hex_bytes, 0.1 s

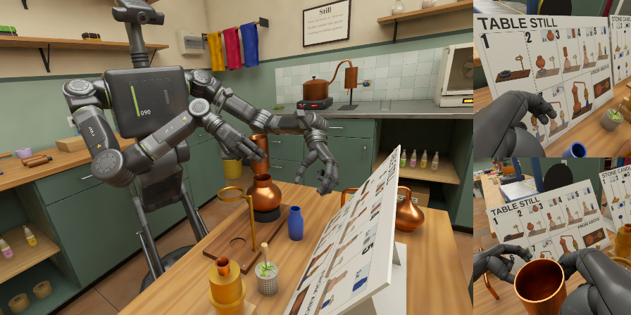R 41 219 646, 69 71 13, 18 0 -98, 51, tips 14 11 124, 24 77 125, 6 77 125, -10 43 56, -22 41 51. L 171 300 570, -59 71 -39, -55 -1 83, 68, tips 15 -5 124, 24 -88 125, 6 -88 125, -10 -41 66, -21 -39 60. Base. Camera 446, -4 33 94, 99 11 0

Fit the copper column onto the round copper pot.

7FD7FB80D80A7E97EF9FD8008008008008008008008008008008008008008008008047FF8038008008004AE800800800800800800800800800800800800800800800800800800
